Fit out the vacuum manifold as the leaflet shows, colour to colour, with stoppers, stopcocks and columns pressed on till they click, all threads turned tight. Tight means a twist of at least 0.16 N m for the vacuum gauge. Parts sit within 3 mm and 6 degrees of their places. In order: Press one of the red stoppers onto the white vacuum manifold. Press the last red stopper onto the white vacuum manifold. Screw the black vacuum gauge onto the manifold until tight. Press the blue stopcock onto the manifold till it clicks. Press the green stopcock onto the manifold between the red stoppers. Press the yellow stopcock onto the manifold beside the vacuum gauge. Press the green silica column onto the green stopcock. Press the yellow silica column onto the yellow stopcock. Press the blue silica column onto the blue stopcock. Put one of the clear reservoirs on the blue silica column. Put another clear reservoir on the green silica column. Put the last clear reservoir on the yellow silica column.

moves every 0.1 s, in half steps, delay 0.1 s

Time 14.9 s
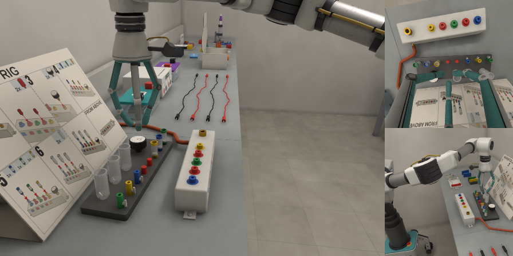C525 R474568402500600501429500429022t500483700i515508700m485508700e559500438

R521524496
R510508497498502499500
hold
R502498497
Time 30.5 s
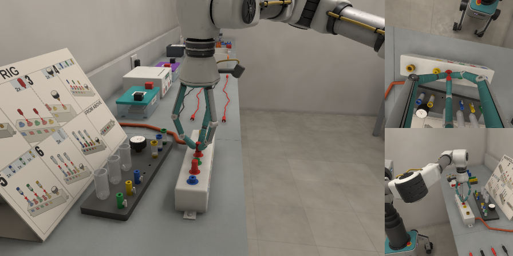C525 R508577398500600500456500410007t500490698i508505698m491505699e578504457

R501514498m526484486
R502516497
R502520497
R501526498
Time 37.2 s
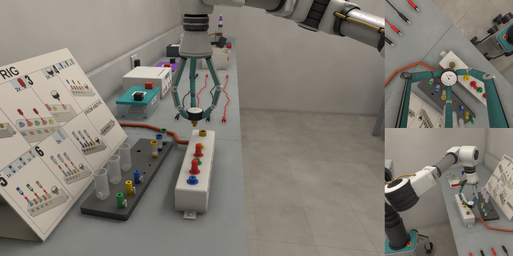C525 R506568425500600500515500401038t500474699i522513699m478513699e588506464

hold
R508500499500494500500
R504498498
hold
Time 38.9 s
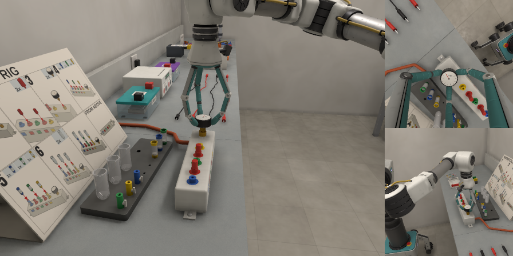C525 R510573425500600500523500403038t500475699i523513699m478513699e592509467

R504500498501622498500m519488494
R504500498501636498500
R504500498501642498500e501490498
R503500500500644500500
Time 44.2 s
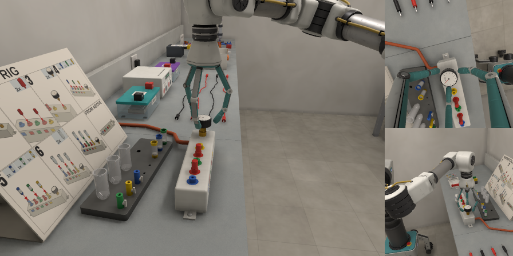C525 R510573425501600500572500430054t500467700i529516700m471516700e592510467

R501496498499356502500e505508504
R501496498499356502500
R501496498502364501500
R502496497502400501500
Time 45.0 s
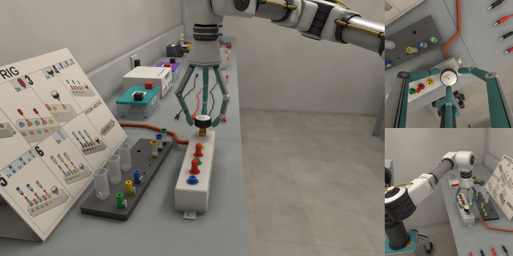C525 R510573425500600500590500543054t500467700i529516700m471516700e592512467

hold
Rt500503500i497499500m503499500
R501498498500510500500t500509500i492496500m508496500
R502498497500524500500t500502499i498499499m502499499
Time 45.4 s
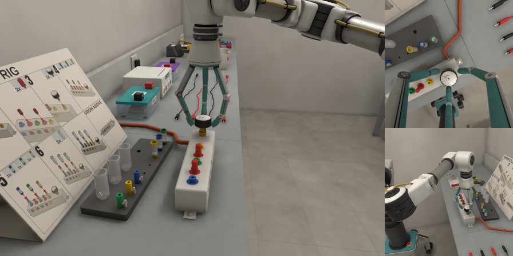C525 R510573425500600500590500543050t500469700i527516700m473516700e592512467

R502498497500562500500t500507498i492495498m508495498e498496499
R502498497500598500500t500512497i486492496m515491496
R501498498500626500500t500518495i479488493m521488493e503490500
R501496498500638500500i479489493
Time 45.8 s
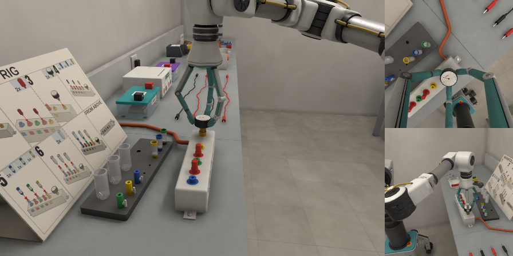C525 R510573425500600500600500510039t500474699i523512699m478513699e592512467

R501496498500644500500m519487493
R502496497500646500500t500515496i479490493e501490498
R502496497500646500500
R502496497500646500500
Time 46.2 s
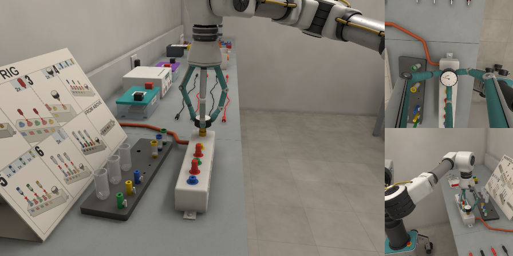C525 R510573425500600500578500437038t500475698i522512699m478513699e592510467

R502496497500646500500e501490498
R502496497500648500500
R502496497500648500500
R501496498501648498500e498494499
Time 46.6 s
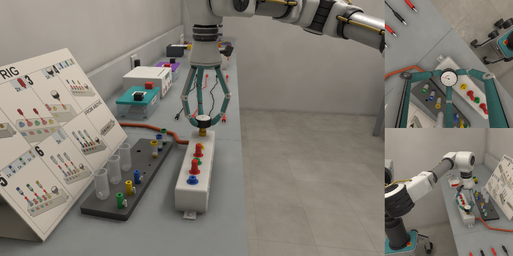C525 R510573425500600500509500400038t500475698i522512699m478513699e592508467

R501496498500646500500
R501496498500646500500e500490497
R502496497500646500500
R502496497500646500500
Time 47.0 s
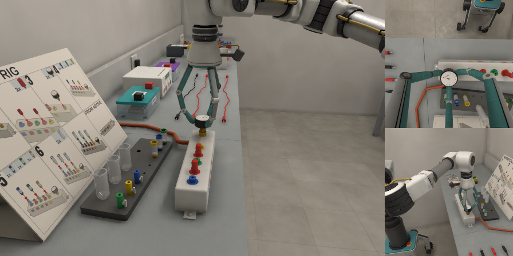C525 R510573425500600500435500424038t500475698i522512699m478513699e592507467

R501498498500646500500e501490498
R501496498500646500500i479491493
R501496498500648500500
R501496498500648500500e501490498
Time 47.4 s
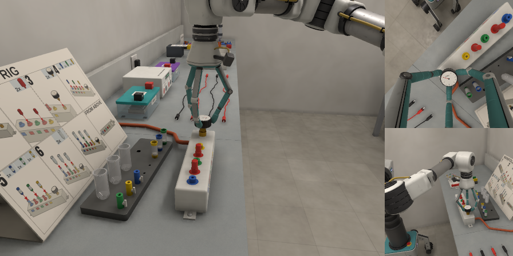C525 R510573425500600500400500493038t500475698i522513699m478513699e593505466

R501496498500648500500
R501496498500646500500e501488498
R501498498500646500500
R501496498500646500500e502488497
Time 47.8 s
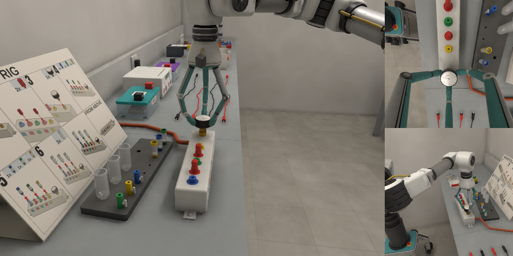C525 R510573425500600500433500574038t500475698i522513699m478513699e593503466

R501496498500646500500
R502496497500646500500
R502496497500646500500e502488497
R502496497500640500500
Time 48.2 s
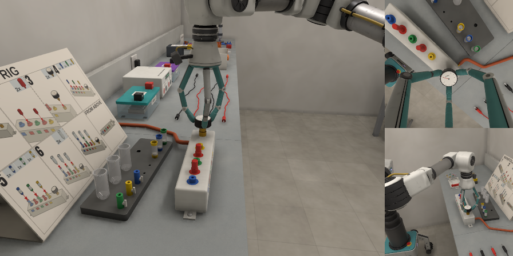C525 R510573425500600500496500600038t500475698i522513699m478513699e593502466

R502496497500604500500
hold
hold
hold
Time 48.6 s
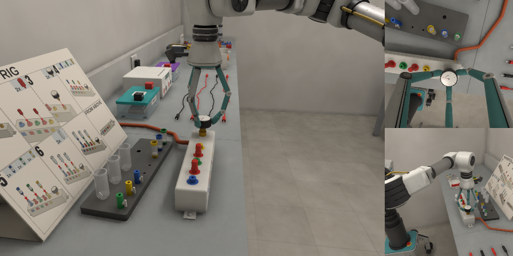C525 R510573425500600500548500588038t500475698i522513699m478513699e594500465

hold
hold
R502496497500494500500t500511497i484493495m515490495
R502496497500486500500t500504499i494498499m505496499
R501496498500470500500t500499500i501500500m499500500
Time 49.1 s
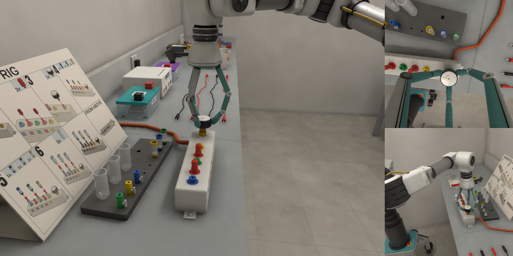C525 R510573425500600500549500587038t500475698i522513699m478513699e594500465

R504496498500452500500t500499500i501500500m499501500e497504500
R503498500500420500500t500498500i502500500m499501500
R503498500500392500500t500498500i502500500m499502500
R501498498500372500500t500496500i503501500m497502500e496512502
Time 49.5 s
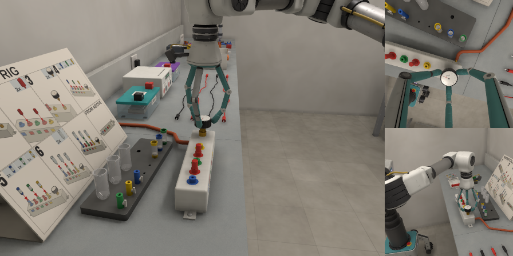C525 R510573425500600500527500596043t500473698i524514699m476514699e594500465

R501498498500364500500
R502496497500360500500i502502500m497501500
R502498497500358500500t500498501i502501500m498501500e496514502
R501496498499358502500
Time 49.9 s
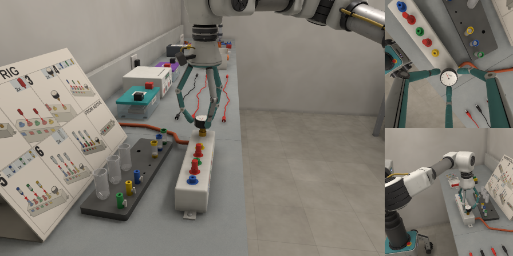C525 R511573425500600500458500591050t500469698i527516699m473516699e593502466

R501496498499358502500
R501496498500358500500e498512503
R502498497500356500500
R501496496500356500500
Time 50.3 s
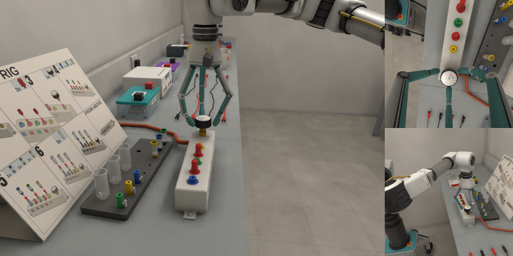C525 R511573425500600499406501535053t500467699i528516699m471517699e593505466

R501496496500358500500e496514502
R501496498500358500500
R501498498500358500500e499508502
R501496498500358500500
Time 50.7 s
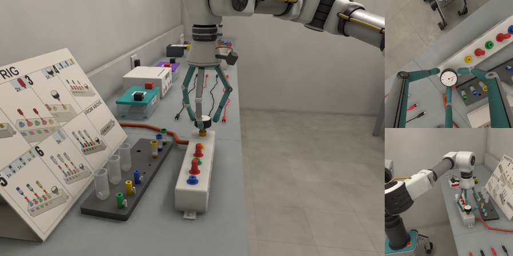C525 R510573425501600500413500450053t500467699i528516699m471517699e592507466

R502498497500358500500
R502498497500358500500e500510503
R502498497500356500500
R501496498500356500500
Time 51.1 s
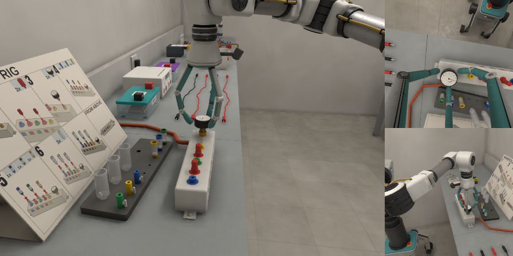C525 R510573425501600500464500407053t500467699i528516699m471517699e592508467

R501496498500356500500e502512504
R501496498499358502500
R502496497499358502500
R502496497499358502500e499512502
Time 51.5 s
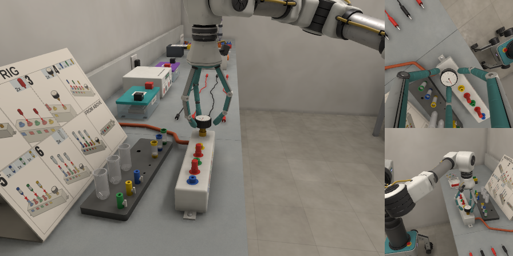C525 R510573425500600500549500413053t500467699i528516699m471517699e592510467

R502498497502358501500
R502498497502358501500e497510500
R502498497502358501500
R501496498500358500500e497508500
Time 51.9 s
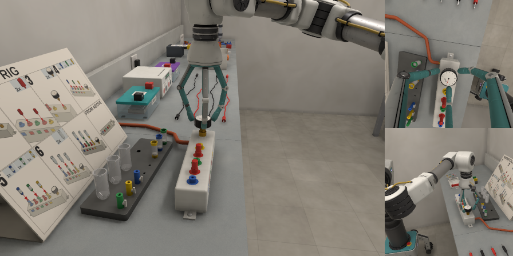C525 R511573425500600500593500463053t500467699i528516699m471517699e592511467

R501498498500364500500
R501496498500400500500
R501496498500442500500
hold
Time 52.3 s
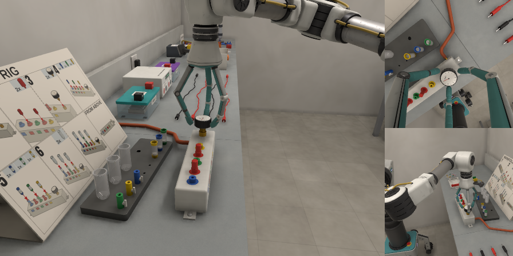C525 R510573425500600500593500537053t500467699i528516699m471517699e592512467

hold
hold
hold
R501498496500510500500t500503500i498499500m502499500
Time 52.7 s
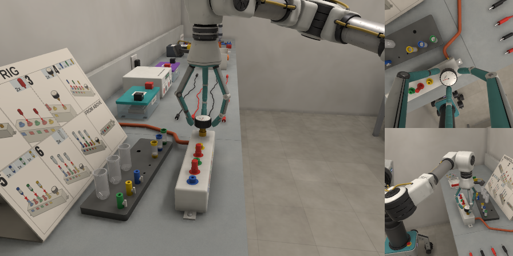C525 R510573425500600500590500543053t500467699i528516699m471517699e592512467

R501498496500524500500t500508500i493496500m507496500
R502498497500562500500t500502500i499500500m501499500e504494501
R502498497500598500500t500505499i493496499m507496499
R502496497502626501500t500511497i486492496m514492496
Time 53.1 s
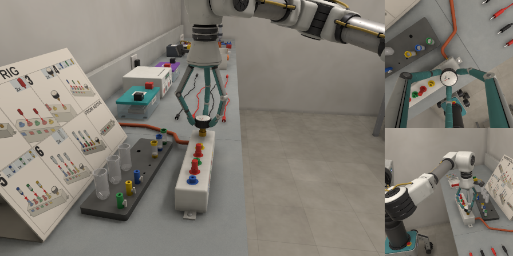C525 R510573425500600500597500526044t500472699i525514699m475514699e591512467

R502498497500638500500t500518495i479488493m522488493e503492500
R501498498500644500500i479490493m519488493
R501498498500646500500
R502498497500646500500t500515496m518487494e501490498
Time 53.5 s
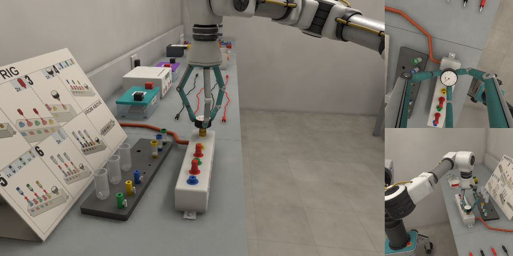C525 R510573425500600500589500454038t500475698i523512698m478513699e592510467

R502498497500646500500
R502496497500646500500
R502498497500648500500
R502498497501648498500e501490498
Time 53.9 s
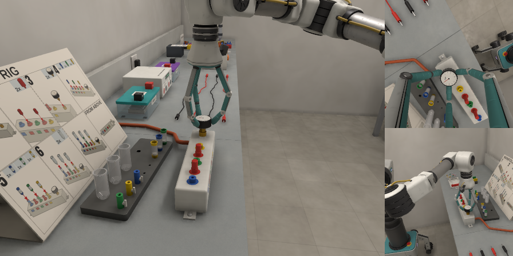C525 R510573425500600500519500402038t500475698i522512698m478513699e592509467

R502498497501648498500
R501496498500646500500
R501498498500646500500e503490500
R501498498500646500500i480491494
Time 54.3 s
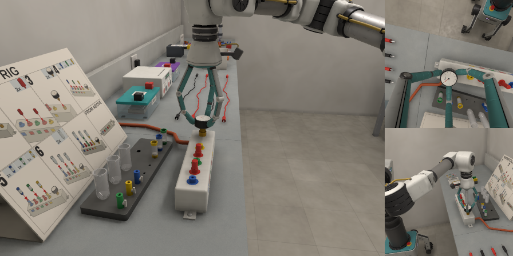C525 R510573425500600500451500413038t500475698i522512698m478513699e592507467

R501498498500646500500
R501498498500646500500
R501496498500646500500e501490498
R501498498500648500500
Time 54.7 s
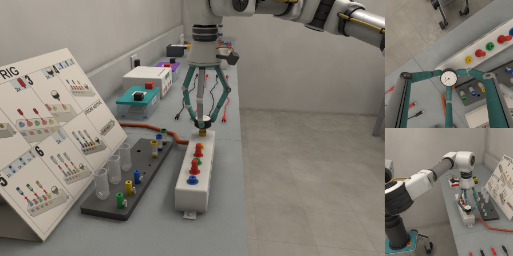C525 R510573425500600500403500474038t500475698i522512699m478513699e593506466

R501498498500648500500
R501498498500648500500e500490500
R501498498500646500500
R501498498500646500500
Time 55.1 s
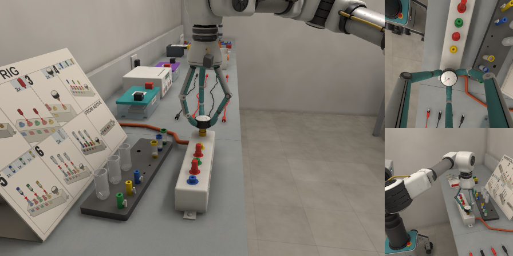C525 R510573425500600500414500551038t500475698i522512699m478513699e593504466

R502498497500646500500e502488497
R502498497500646500500
R502498497500646500500
R502498497500646500500i479492493m519487493e504488498
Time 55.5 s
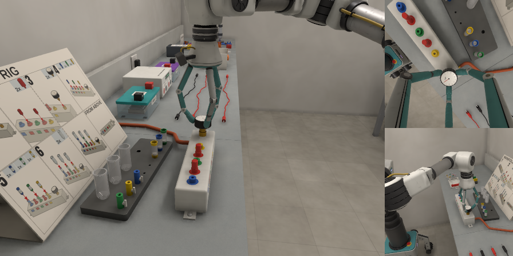C525 R510573425500600500477500597038t500475698i522513699m478513699e593502466

R501498498500640500500
R502496497500604500500
hold
hold
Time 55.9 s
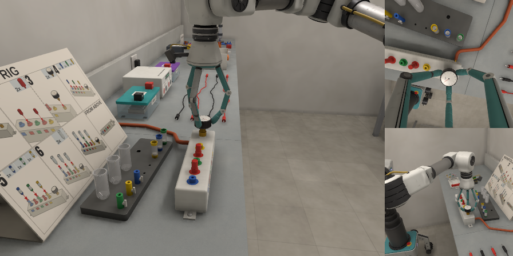C525 R510573425500600500544500590038t500475698i522513698m478513699e594500465

hold
hold
hold
R502498497500494500500t500511497i484493495m515490495
R502498497500486500500t500504499i495498499m505497499
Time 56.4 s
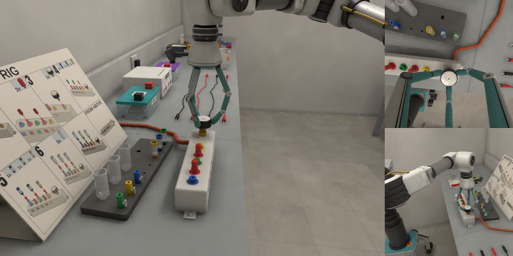C525 R510573425500600500549500587038t500475698i522513698m478513699e594500465

R502496497500470500500t500499500i501500500m499500500
R502496497500452500500t500499500i501500500m499501500
R503496500500420500500t500498500i501500500m499501500e500510503
R501498498500392500500t500498500i502500500m499501500
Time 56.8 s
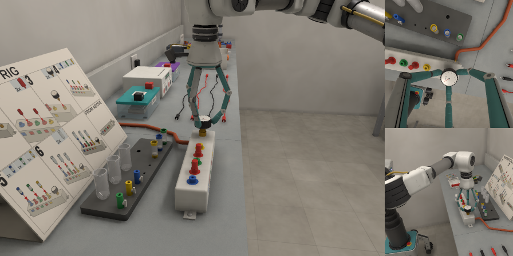C525 R510573425500600500537500593042t500473698i524514699m476513699e594500465

R501498498500372500500t500496500i503501500m497502500e500512503
R501496498500364500500
R501496498500360500500t500497500i502502500m497502500
R501496498500358500500i502501500e496514505
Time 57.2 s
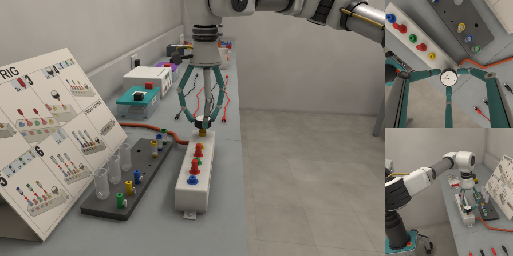C525 R510573425500600500476500597049t500469699i527515699m473515699e593502466

R502498497499358502500t500498501
R502496497499358502500i501500501e499508502
R502498497500356500500
R500498497500356500500
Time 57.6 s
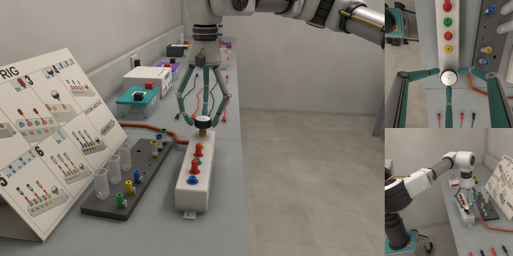C525 R511573425500600499415501553053t500467699i528516699m472516699e593504466

R500496497500356500500
R501496498500358500500m499500500e496514502
R501496498500358500500
R501496498502358501500e499508502
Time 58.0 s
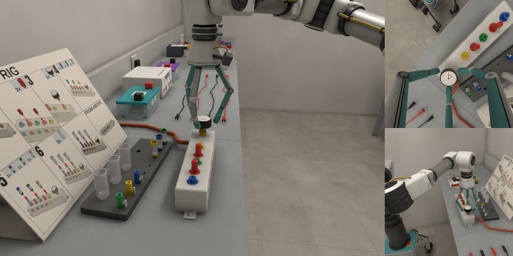C525 R510573425501600499403501477053t500466699i529516700m472517699e592506466

R502496497500358500500
R502498497500358500500
R502498497500356500500e500510503
R501498498500356500500
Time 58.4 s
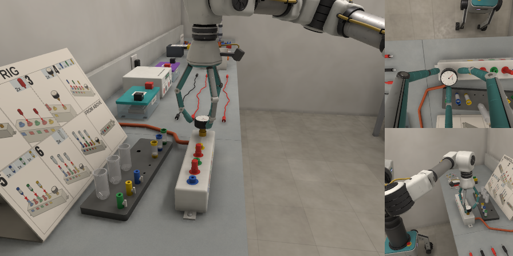C525 R510573425501600500446500416054t500466700i529516700m471516699e592507467

R502496497500356500500
R502496497500358500500e500512503
R501498498500358500500
R501498498500358500500
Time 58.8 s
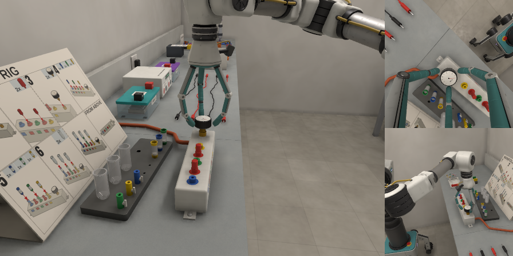C525 R510573425501600500522500402054t500466699i529516700m471516699e592509467

R502498497499358502500e499512502
R502498497499358502500
R502496497499358502500e505506504
R502496497502356501500
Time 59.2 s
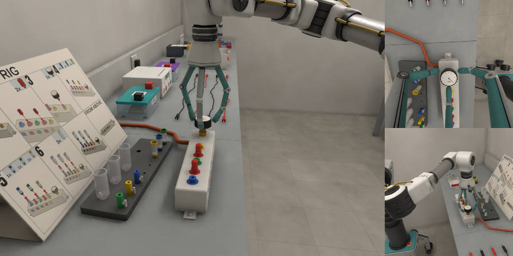C525 R510573425500600500584500445054t500466700i529516700m471516699e592510467

R501496498502356501500
R501496498502364501500
R501496498500400500500e502504501
hold
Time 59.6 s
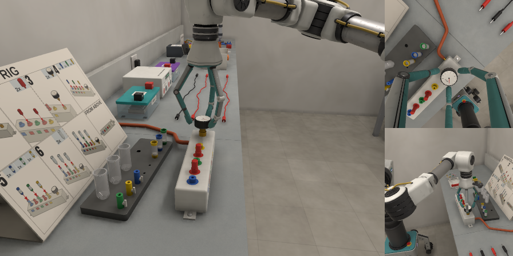C525 R510573425500600500598500520054t500466700i529516700m471516699e592512467

hold
R502498497
hold
hold
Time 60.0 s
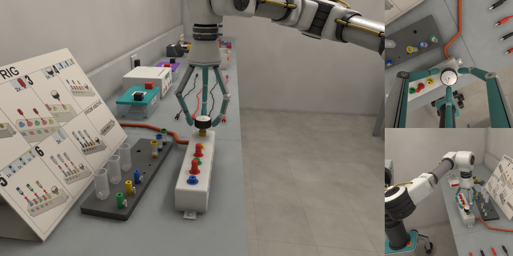C525 R510573425500600500590500543054t500467700i529516700m471516699e592511467

R501496498500510500500t500503500i497498500m502499500
R501496498500524500500t500508500i492496500m507496500
R501498498500562500500t500511500i491495500m510495500
R502498497500600500500t500505500i495497500m504498500
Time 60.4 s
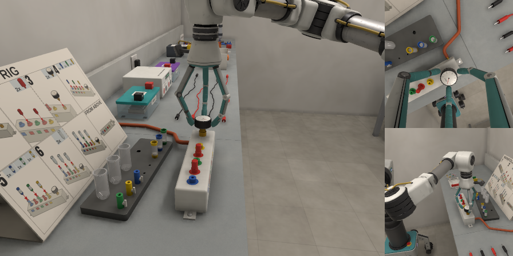C525 R510573425500600500592500539046t500471700i525514700m474515699e592511467

R502498497500630500500i495498498m502498499e500498500
R502498497500644500500t500509497i487494496m510493497
R501498498500648500500t500515495i479490493m517488494e503490500
R502498497501650498500t500517495i477488492m520487493
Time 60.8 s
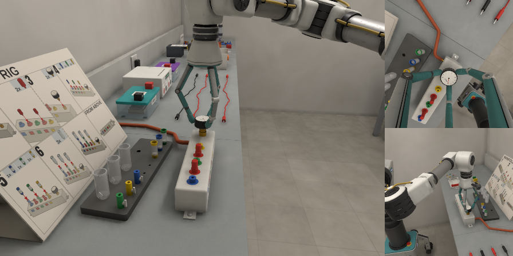C525 R510573425500600500598500480040t500474700i523513700m477514699e592511467

R502498497501650498500
R502498497500650500500e501490498
R502498497500650500500
R502498497500652500500
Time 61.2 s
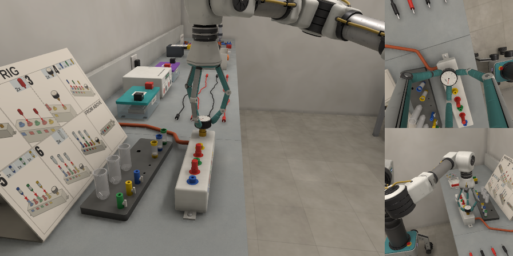C525 R510573425500600500553500415038t500475699i522513699m478513699e592509467

R502498497500652500500e500490497
R500498497500652500500
R501498498500650500500
R501498498500650500500e501490498
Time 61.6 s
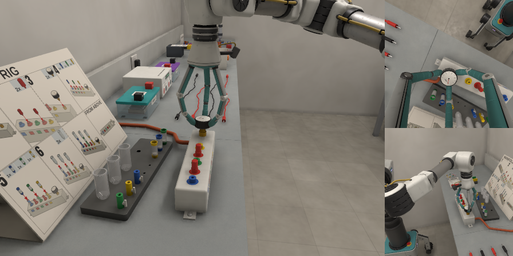C525 R510573425500600500463500407038t500475699i522513699m478513699e592507467

R501498498500650500500
R501498498500652500500
R501498498500652500500
R501498498500646500500e500490497
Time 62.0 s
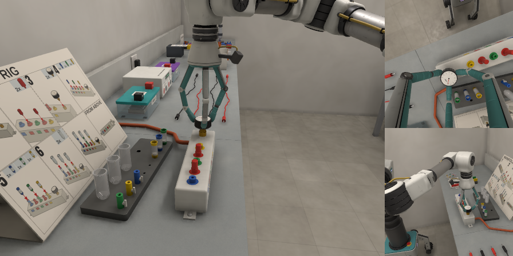C525 R510573425500600500407500463038t500475699i522513699m478513699e593506467

R501498498500624500500
R501498498500600500500
R501498498500580500500
R501498498500570500500
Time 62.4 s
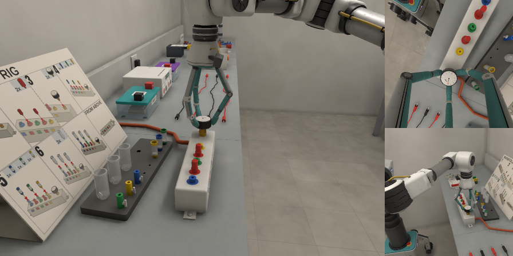C525 R510573425500600500404500528038t500475699i522512699m478514699e593504466

R501498498500566500500m518485493
R502498497500562500500e500496500
R501498496500552500500i476491493m516485494
R501498498500500500500i475492492m515484494
